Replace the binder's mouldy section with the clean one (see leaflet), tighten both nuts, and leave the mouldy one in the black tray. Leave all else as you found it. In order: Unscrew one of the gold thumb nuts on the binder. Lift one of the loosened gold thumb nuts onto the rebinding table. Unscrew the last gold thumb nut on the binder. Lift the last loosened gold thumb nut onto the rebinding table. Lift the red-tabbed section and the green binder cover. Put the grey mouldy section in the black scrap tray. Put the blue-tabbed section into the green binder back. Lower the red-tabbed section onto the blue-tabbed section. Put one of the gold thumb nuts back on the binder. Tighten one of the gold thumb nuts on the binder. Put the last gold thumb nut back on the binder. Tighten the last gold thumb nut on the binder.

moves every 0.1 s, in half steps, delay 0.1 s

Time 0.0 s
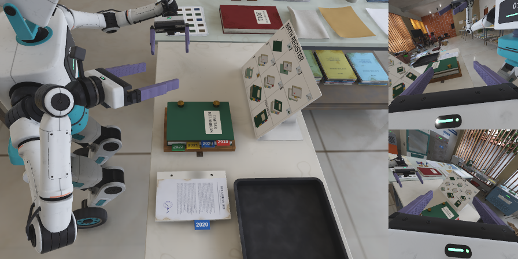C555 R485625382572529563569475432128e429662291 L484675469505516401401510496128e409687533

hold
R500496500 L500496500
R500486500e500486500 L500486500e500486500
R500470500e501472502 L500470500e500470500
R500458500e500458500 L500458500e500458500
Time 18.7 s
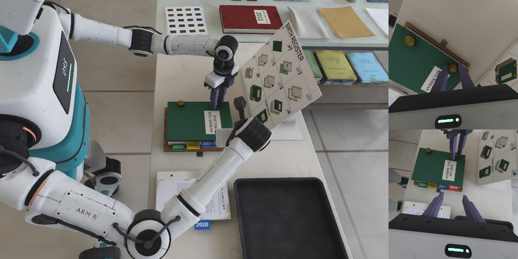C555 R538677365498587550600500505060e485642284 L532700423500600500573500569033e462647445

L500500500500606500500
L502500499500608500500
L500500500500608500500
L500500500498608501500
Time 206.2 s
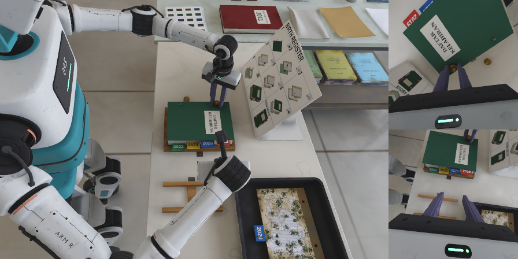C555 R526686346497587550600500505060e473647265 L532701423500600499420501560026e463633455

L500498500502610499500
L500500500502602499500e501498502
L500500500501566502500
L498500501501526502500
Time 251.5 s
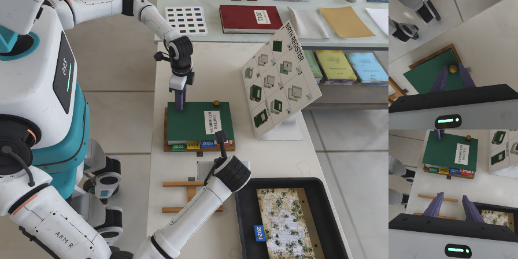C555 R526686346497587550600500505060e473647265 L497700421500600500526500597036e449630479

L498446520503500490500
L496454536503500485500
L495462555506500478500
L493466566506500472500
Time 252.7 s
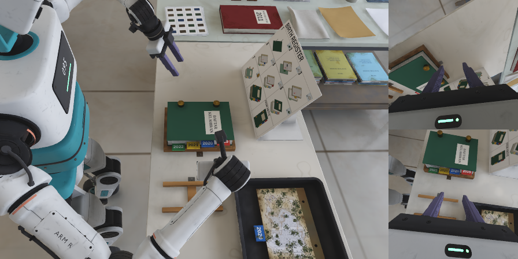C555 R526686346497587550600500505060e473647265 L494678449542590509522480596060e417620500

hold
hold
hold
hold
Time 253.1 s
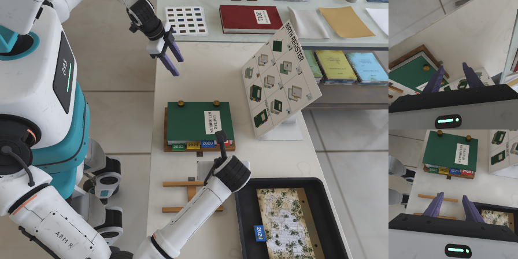C555 R526686346497587550600500505060e473647265 L494678449542590509522480596060e417620500

hold
hold
hold
hold
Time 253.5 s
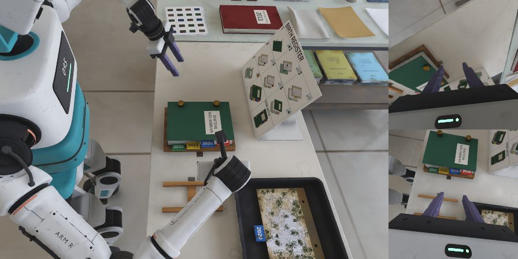C555 R526686346497587550600500505060e473647265 L494678449542590509522480596060e417620500

hold
hold
hold
hold
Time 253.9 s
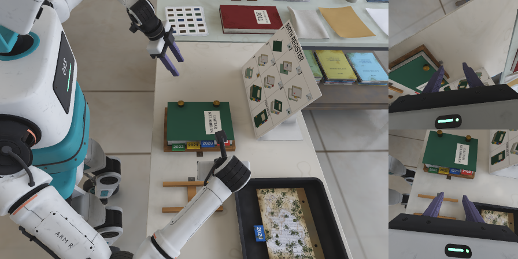C555 R526686346497587550600500505060e473647265 L494678449542590509522480596060e417620500

done
